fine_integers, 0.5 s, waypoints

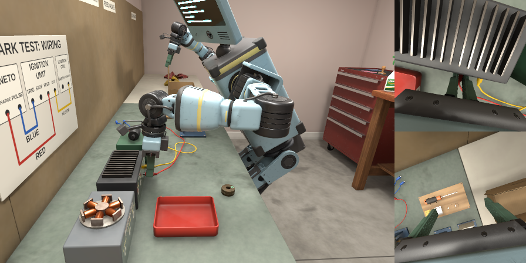R 403 -412 266, 30 -3 -95, -9 -100 0, 110. L 427 508 49, 9 0 -100, 2 -100 0, 11. Base. Camera 349 1191 436, -8 -93 -35, -100 7 4
40312,-41184,26585,30843,-1397,4754,11000,42675,50849,4890,-31349,-293,-1459,1059,0,0,0

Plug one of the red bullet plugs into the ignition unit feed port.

40354,-41171,26569,30844,-1398,4747,11000,44242,50774,4827,-31329,-184,-1577,47,-23,1,6
